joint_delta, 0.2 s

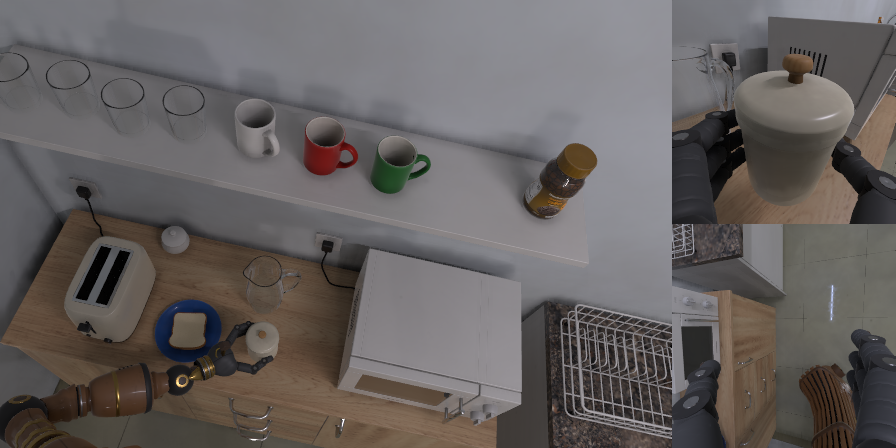R joints 27 98 135 -82 85 -2, 419 -370 513, 41 1 -91, -62 -73 -29, 126, tips 0 -75 145, 23 74 147, 0 74 147, -23 74 147. L joints -34 45 110 106 13 26, 492 419 162, 97 -5 -23, -5 -100 1, 78, tips 0 52 145, 23 -44 147, 0 -44 146, -23 -44 147. Torso joints 884. Camera 285 31 1574, 37 36 -86, 82 -56 12

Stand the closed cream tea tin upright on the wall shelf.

R503493500497507500500 L518582511443450613485t500474498i500515499m500514499r500515499
